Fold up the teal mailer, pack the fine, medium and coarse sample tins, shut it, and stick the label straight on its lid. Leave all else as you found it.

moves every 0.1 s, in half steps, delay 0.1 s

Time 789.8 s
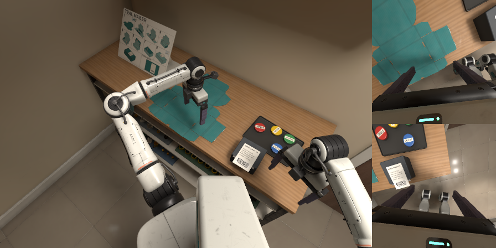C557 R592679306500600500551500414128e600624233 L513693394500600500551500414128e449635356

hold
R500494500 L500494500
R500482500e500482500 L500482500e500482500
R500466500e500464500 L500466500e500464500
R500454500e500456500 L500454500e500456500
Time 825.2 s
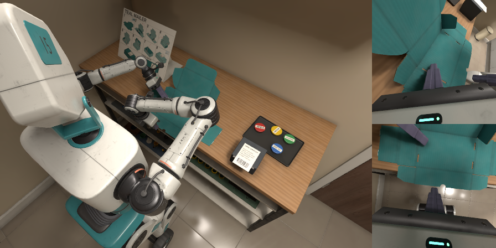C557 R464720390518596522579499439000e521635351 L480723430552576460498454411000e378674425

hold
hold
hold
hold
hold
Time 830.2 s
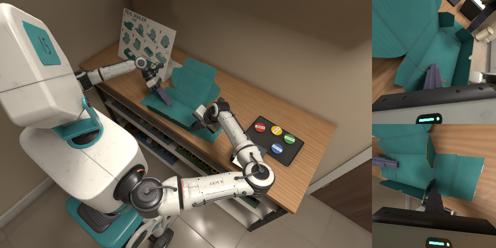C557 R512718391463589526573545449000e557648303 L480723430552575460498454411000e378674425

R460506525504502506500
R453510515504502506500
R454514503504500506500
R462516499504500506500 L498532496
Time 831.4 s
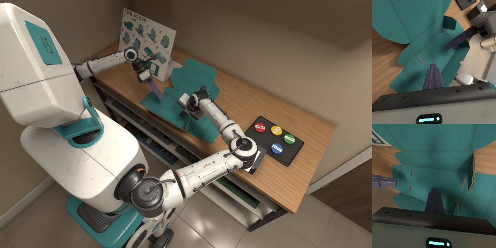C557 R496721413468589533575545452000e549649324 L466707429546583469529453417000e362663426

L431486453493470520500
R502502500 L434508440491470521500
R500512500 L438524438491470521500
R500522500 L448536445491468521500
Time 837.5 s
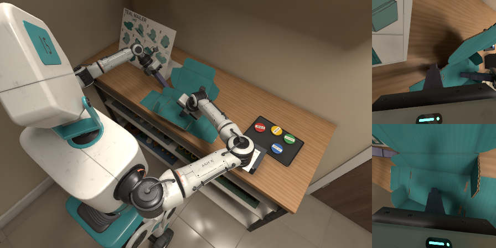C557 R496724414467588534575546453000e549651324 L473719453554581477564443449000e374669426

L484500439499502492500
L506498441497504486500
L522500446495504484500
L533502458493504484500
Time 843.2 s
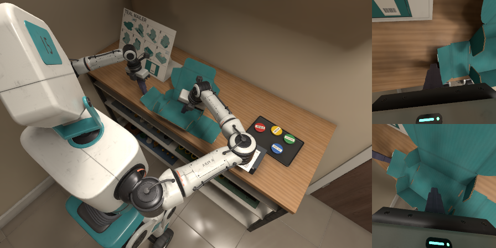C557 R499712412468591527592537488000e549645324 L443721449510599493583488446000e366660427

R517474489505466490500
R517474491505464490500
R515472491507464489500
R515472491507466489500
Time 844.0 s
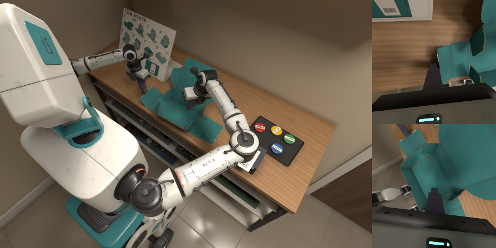C557 R507701407470594519589520541000e550640323 L443721449510599493583488446000e366660427

R527492484505464490540
R527496482507464489540
R527500482507466487540
R525506484505466488540
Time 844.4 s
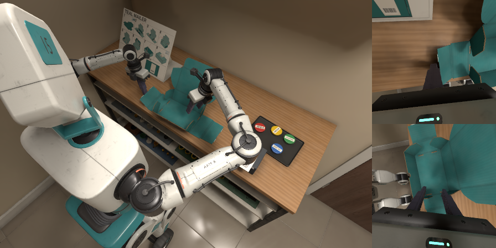C557 R513700403474595516576510565074e551640320 L443721449510599493583488446000e366660427

R519510487505466490540
R511520491505466490533
R506526496505468490500e498500504
R502518500504480494500e498500504
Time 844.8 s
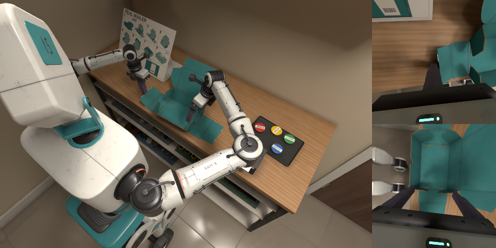C557 R516704401478596514557501582126e551640319 L443721449510599493583488446000e366660427

hold
hold
hold
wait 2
R498498498 L500498498
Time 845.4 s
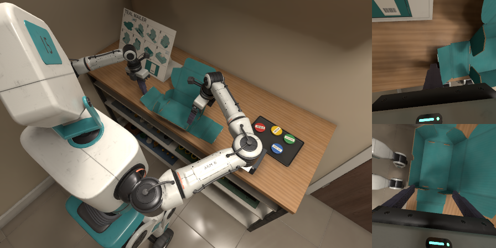C557 R516704401478597514555500584126e551641320 L443721449510599493583488446000e366660427

R498498496
R500498498
hold
hold
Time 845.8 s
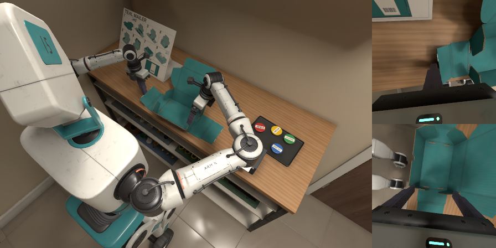C557 R516704401478597514555500584126e551641319 L443721448510599493583488446000e365660427

R500516500
R500532498500500500477
R498528496
R498514496500500500460
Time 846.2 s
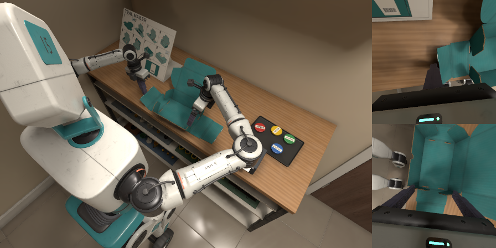C557 R516707401479597515555499584126e552642319 L443721448510599493583488446000e365660427

R498514496498500500460 L500502500
R498514496496500500460
R496512496496500500469
R496514496498500502460
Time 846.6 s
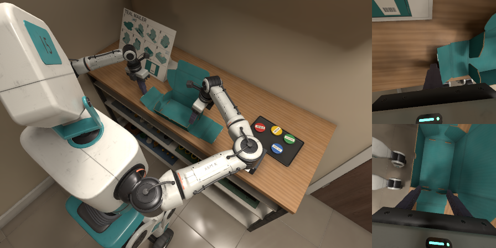C557 R515708401479597515555499584086e552643319 L443721448510599493583488446000e365660427

R496518496498500502460
R494522496496500500460
R494528496
R494530498498498500465
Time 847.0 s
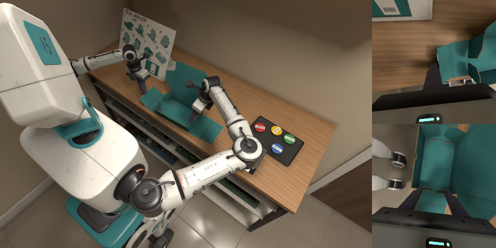C557 R514710401478597514555500584055e551644319 L443721448510599493583488446000e365660427

R496526498
R494524496
hold
R496522496
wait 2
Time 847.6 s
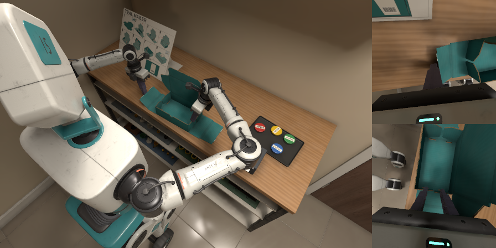C557 R514711401479596515555499584042e551644319 L443721448510599493583488446000e365660427

L512500493498500494500
L523500484493500488500
L529504478489500485500
L538510473487502483500
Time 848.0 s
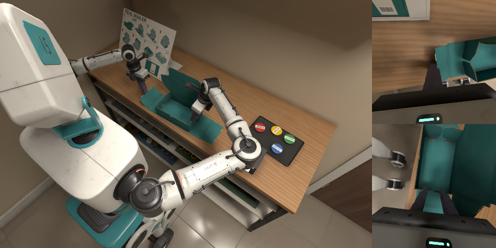C557 R514711401479597515555499584042e551644319 L446720445518598489582479447000e364661427

L537510477489500485500
L531504482491500487500
L523488486493500490500
L519472491495500492522
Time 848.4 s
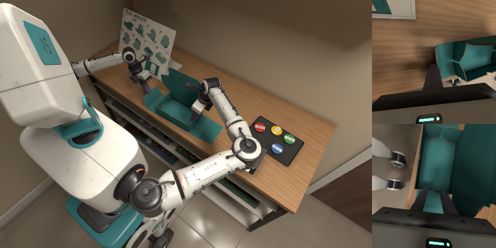C557 R514711401479597515555499584042e551644319 L452720441527595482579468448000e365663426

L515462491498500496500e504482506
L514462493500500502540
L517466491502500504540
L525470486504500506540
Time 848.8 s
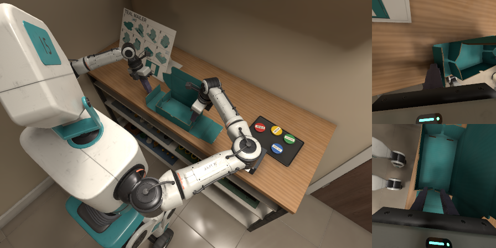C557 R514710401479597515554499584044e551644319 L455713440526595483580469448018e367660428

L541474477504500504526
L548480471502500504500
L548490471
L546500471
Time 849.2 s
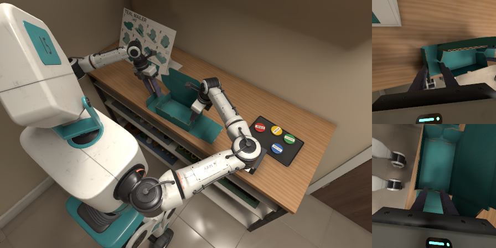C557 R514711401478596516554499584042e551644319 L464708434523596485580472447045e376659429

L540510475
L537516479500500500500
L529524484504500506500
L521528487509500511500
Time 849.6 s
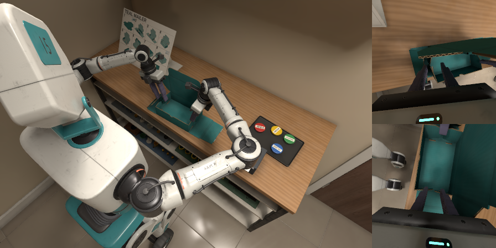C557 R514711401478596516554499584041e551644319 L472712429521597486581475447044e384660429

L514526493511500517500
L506526500513500521489
L498524504513500519500
L496522504511500515477
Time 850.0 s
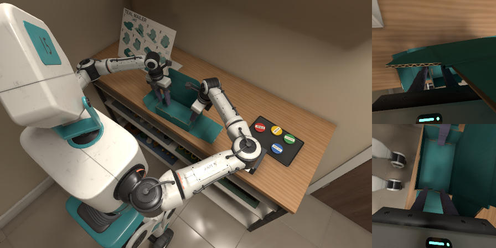C557 R514711401478596516554499584041e551644319 L473717428507600496583492445044e394659429

L492520507507500512500
L490518507505500510464
L492510507
L496504504
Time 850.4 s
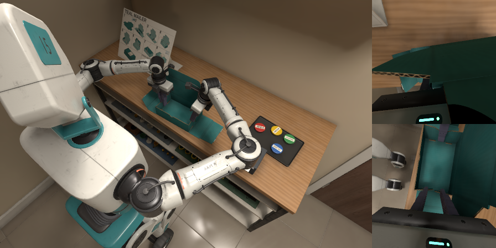C557 R514711401478596516554499584041e551644319 L471720429500600500584500445007e396659428

L494500504
L496498504
hold
hold
L502498502500500500517
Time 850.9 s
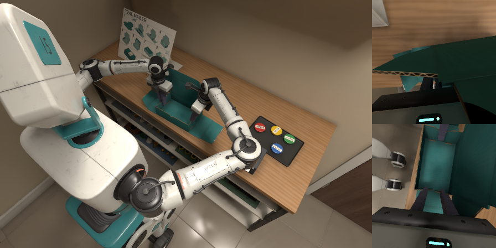C557 R514711401478596516554499584041e551644319 L470720429500600500583499445007e395659428

L502496502
L502496500
R500522494496500500507 L502492500e502488502
L502454500
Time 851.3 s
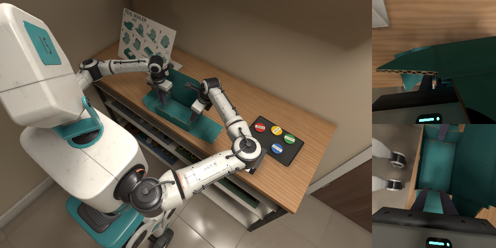C557 R514711401478596516554499584041e551644319 L470719429500600500583499445024e395658429

L496420504500500500476
L469434522496500494500
L439468540491500489500
L421496553489500487500
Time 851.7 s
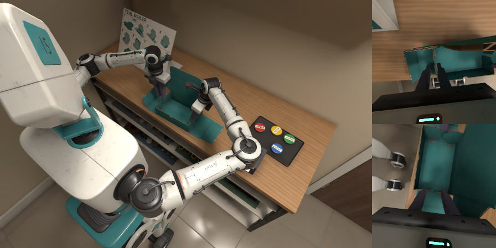C557 R514710401478596516554499584047e551644319 L466706433504600498583496445001e387653430

L420508556489500485500
L421522553489500485500
L431538547489500485500e411514482
L460568529491500487500e443520484
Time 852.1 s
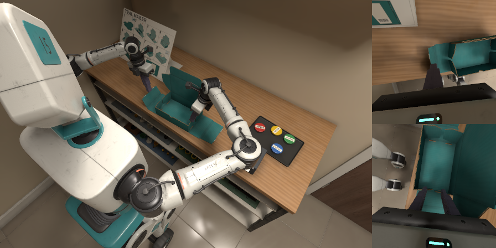C557 R514710401478596516554499584047e551644319 L448708444516598490582481446000e365656428

L489588511493500490500e473528488
L502562500e491524493
L502522500e498508498
hold
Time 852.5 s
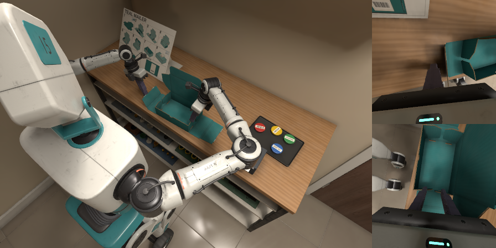C557 R514710401478596516554499584047e551644319 L445722446522596486580474447000e361661426

hold
hold
hold
L502502504
L504502504
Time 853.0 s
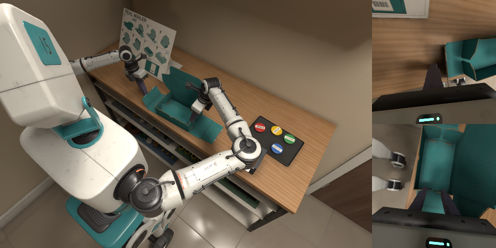C557 R514710401478596516554499584047e551644319 L445722446522597486581474447000e361661426

hold
hold
hold
L517508491
L535514480
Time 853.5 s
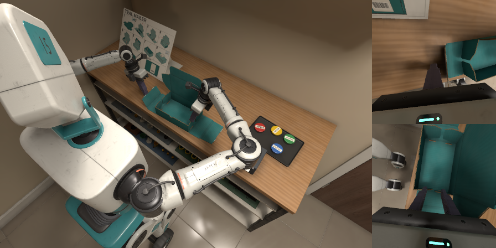C557 R514710401478596516554499584047e551644319 L445722446522597486581474447000e362661426

L539514477
L531508480
L521504487
L514500493
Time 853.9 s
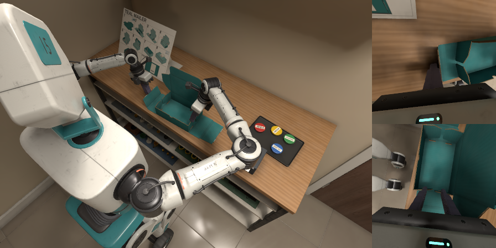C557 R514710401478596516554499584047e551644319 L453724442522597486581474447000e367663427

L510486495498500498500
L510472495496500496500
L510466495496500494500
L512464495495500492522
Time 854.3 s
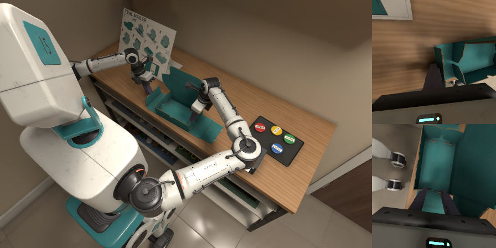C557 R514710401478596516554499584047e551644319 L454720441523596485580472447000e367661428

L514466493495500492500
L515468491496500494540
L519470489500502498540
L525472486502502502533
